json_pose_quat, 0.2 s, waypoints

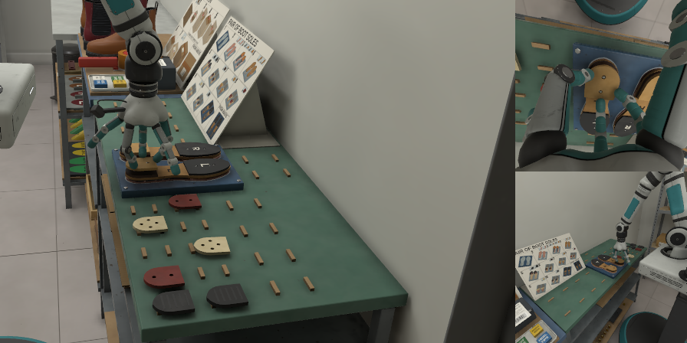R 407 38 71, -1 1 -100, 60 80 0, 47, tips 0 -31 148, 112 -36 129, 19 25 148, -19 25 148, -112 -37 129. Base. Camera 393 -1233 641, 19 89 -42, 98 -18 8
{"arm": {"position": [0.407, 0.038, 0.071], "rotation": [0.006, -0.317, -0.948, -0.003], "gripper": 0.047, "thumb": [0.000, -0.031, 0.148], "index": [0.112, -0.036, 0.129], "middle": [0.019, 0.025, 0.148], "ring": [-0.019, 0.025, 0.148], "little": [-0.112, -0.037, 0.129]}, "base": [0.000, 0.000, 0.000]}

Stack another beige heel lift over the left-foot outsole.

{"arm": {"position": [0.407, 0.038, 0.065], "gripper": 0.032, "thumb": [0.000, -0.014, 0.140], "middle": [0.005, 0.010, 0.139], "ring": [-0.005, 0.012, 0.139]}}
